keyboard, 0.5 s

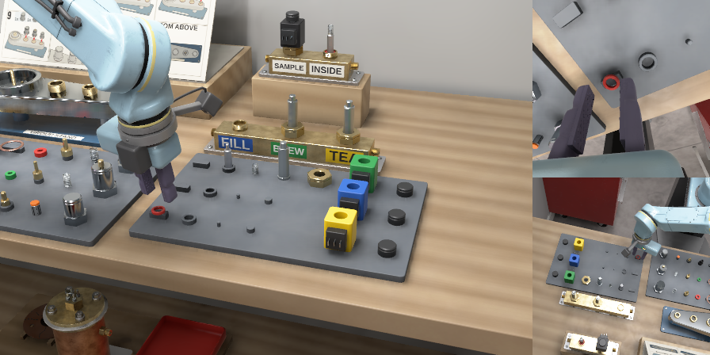R -140 445 772, 10 98 14, 82 0 -58, 27. Camera 496, -1 49 87, 100 3 0

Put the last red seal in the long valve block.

> a3 f17 w1
